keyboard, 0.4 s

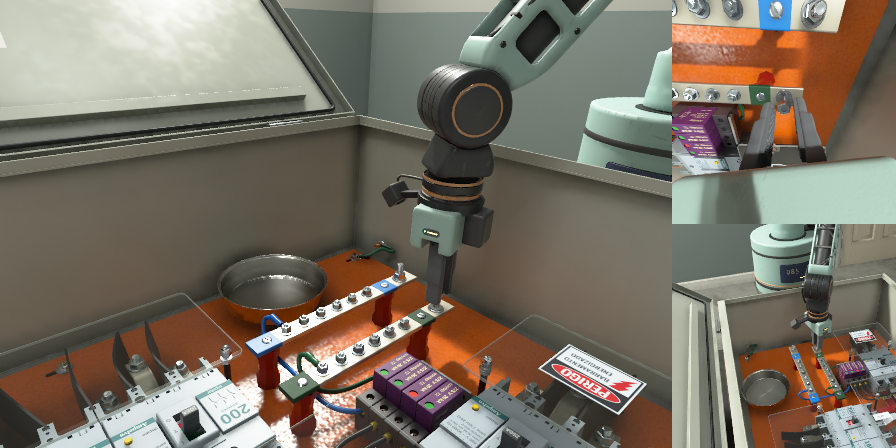R 129 299 474, 0 100 0, 58 0 82, 19. Camera 1005, 1 39 92, 100 -2 0

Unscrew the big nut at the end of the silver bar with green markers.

> r1 e4 x11
